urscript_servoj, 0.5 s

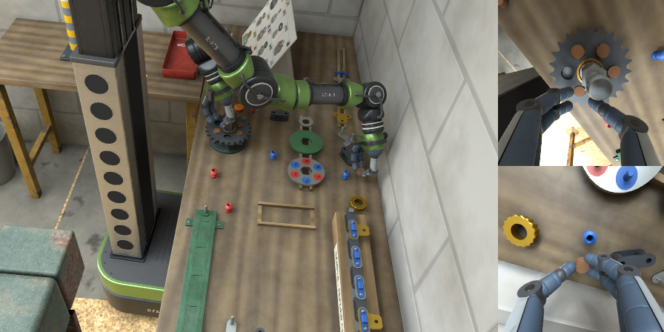R joints -22 31 51 -40 -80 -90, 639 -75 865, 0 0 -100, -48 88 0, 13, tips 0 -16 145, 12 14 147, -12 15 147. L joints -75 -28 128 -27 -69 -136, 193 -11 919, 0 0 -100, 83 -56 0, 21, tips 0 19 145, 12 -19 147, -12 -19 146. Torso joints 730. Base. Camera 341 -1113 1894, -2 69 -72, 99 12 8
servoj([-0.3773, 0.5470, 0.8960, -0.7058, -1.3944, -1.5757]) # right
rq_move(229) # right
set_thumb([0.000, -0.016, 0.145]) # right
set_index([0.012, 0.014, 0.147]) # right
set_middle([-0.012, 0.015, 0.147]) # right
servoj([-1.3112, -0.4946, 2.2301, -0.4738, -1.2103, -2.3724]) # left
rq_move(212) # left
set_thumb([0.000, 0.019, 0.145]) # left
set_index([0.012, -0.019, 0.147]) # left
set_middle([-0.012, -0.019, 0.146]) # left
set_torso([0.730])
set_base([0.000, 0.000, 0.0000])

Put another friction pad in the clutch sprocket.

servoj([-0.5040, 0.1001, 1.6684, -0.6252, -1.4493, -2.0456]) # right
rq_move(255) # right
set_thumb([0.000, -0.007, 0.142]) # right
set_index([0.012, 0.007, 0.145]) # right
set_middle([-0.012, 0.007, 0.144]) # right
servoj([-1.5749, -0.6342, 2.4344, -0.6979, -1.6893, -1.7838]) # left
set_base([0.000, 0.000, 0.0002])
